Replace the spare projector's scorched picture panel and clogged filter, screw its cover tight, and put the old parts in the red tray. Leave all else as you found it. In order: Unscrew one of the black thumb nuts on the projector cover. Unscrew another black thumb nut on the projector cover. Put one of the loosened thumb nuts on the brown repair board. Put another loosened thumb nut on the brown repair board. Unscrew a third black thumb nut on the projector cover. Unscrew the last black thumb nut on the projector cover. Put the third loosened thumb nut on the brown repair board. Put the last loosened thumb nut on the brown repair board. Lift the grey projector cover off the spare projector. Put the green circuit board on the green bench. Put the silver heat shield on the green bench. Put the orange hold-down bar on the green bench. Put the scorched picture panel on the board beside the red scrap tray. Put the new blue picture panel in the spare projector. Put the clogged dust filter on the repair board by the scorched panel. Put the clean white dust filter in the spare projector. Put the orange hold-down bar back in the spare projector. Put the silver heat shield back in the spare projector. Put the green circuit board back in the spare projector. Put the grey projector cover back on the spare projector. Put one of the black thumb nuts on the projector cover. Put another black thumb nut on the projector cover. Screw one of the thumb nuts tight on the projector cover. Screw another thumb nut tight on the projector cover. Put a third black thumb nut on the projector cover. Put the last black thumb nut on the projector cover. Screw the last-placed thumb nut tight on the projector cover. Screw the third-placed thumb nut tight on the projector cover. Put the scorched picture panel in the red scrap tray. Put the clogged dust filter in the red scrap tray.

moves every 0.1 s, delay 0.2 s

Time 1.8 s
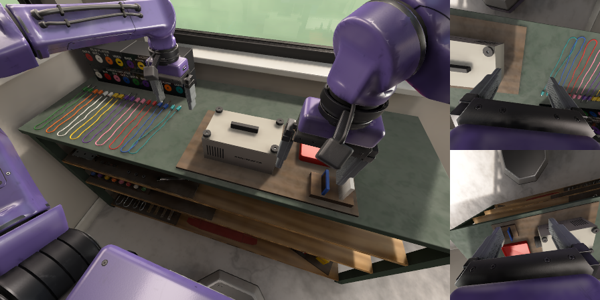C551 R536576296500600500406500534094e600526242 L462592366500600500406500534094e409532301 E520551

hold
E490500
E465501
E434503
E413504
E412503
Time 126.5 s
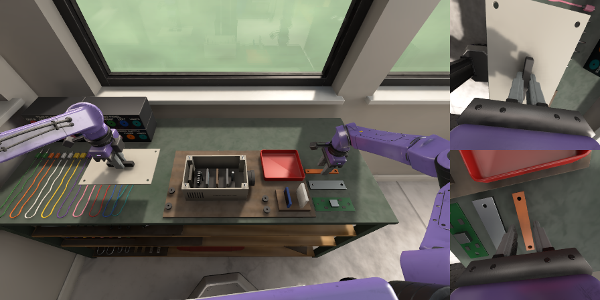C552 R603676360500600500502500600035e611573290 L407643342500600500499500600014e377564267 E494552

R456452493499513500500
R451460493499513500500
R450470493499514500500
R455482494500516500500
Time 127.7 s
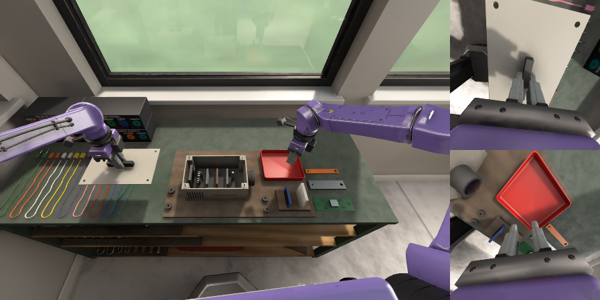C552 R557652354500600500561500579029e602559296 L407643342500600500499500600014e377564267 E494552

R440499492500524501497
R440499491500524501500
R440499491500524501500
R440499491500524500500
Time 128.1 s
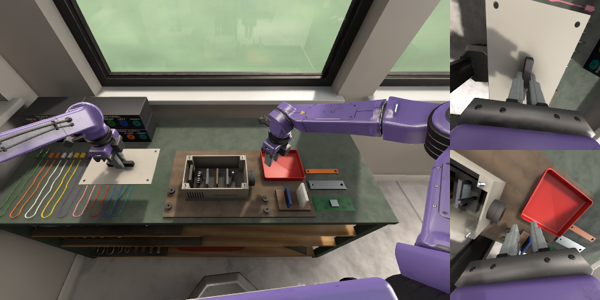C552 R537652351501600500580500559026e591558303 L407643342500600500499500600014e377564267 E494552

R440499491500524500500
R441499492500524500500
R441499491501523501496
R443499492501522501500
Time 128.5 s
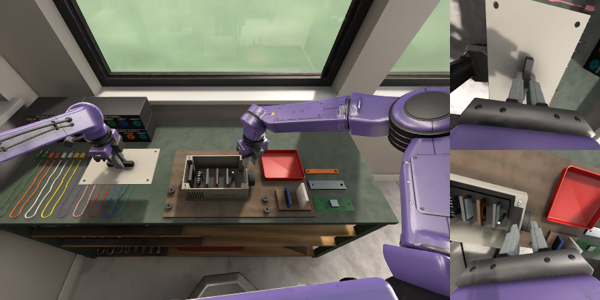C552 R516652348501600499594499534026e577559308 L407643342500600500499500600014e377564267 E494552

R447499492500521501500
R458499494500517500500
R470500495500512500500
R483500497
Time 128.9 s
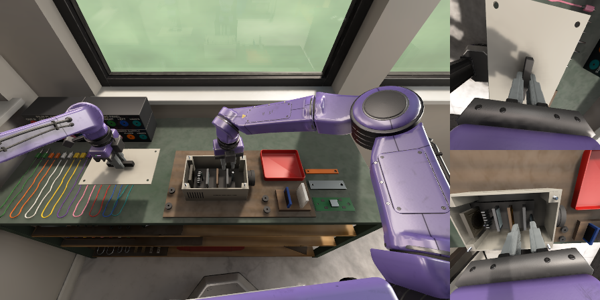C552 R497652346500600500600500509022e563562311 L407643342500600500499500600014e377564267 E494552

R493500499500503501500
R498499500
hold
hold
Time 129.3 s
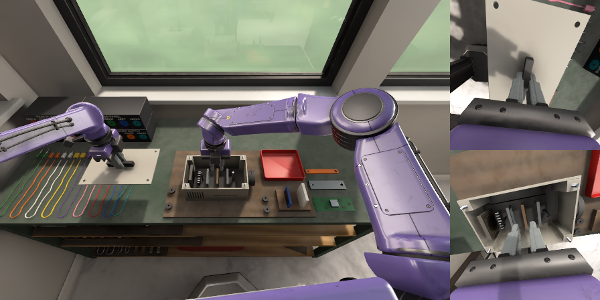C552 R491652345500600500600500500022e559562311 L407643342500600500499500600014e377564267 E494552

hold
hold
R501506499
R501513499
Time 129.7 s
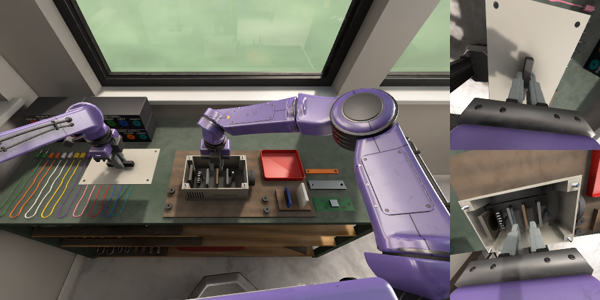C552 R490652345500600500600500500022e560562311 L407643342500600500499500600014e377564267 E494552

R501525500
R500533500
R500536500e491517502
R501533500e492517502
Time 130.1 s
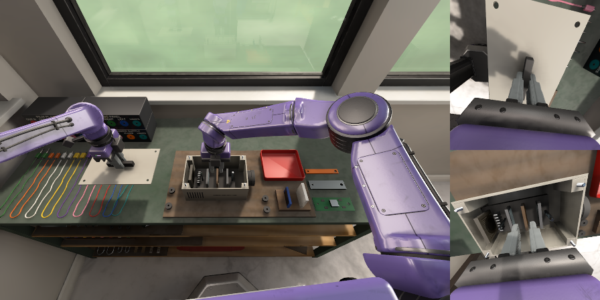C552 R490659345500600499600500500022e558566312 L407643342500600500499500600014e377564267 E494552

R501526500501500500500
R501520500
R500512500
R500506500
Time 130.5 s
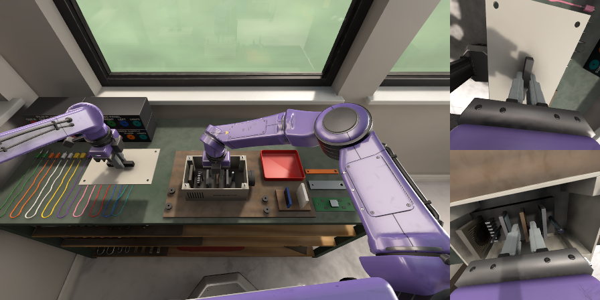C552 R491669345500600500600500500022e556572312 L407643342500600500499500600014e377564267 E494552

hold
hold
hold
R500499500500500500486
hold
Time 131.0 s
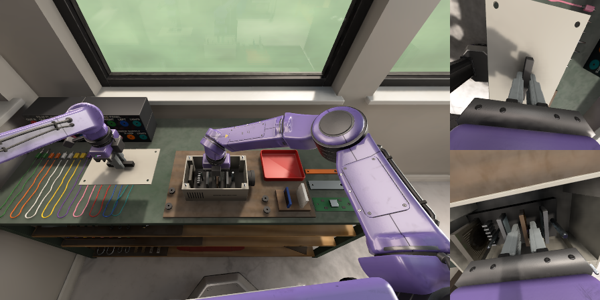C552 R491671345500600500600500500022e556573313 L407643342500600500499500600014e377564267 E494552

hold
R500500500500500500497
hold
hold
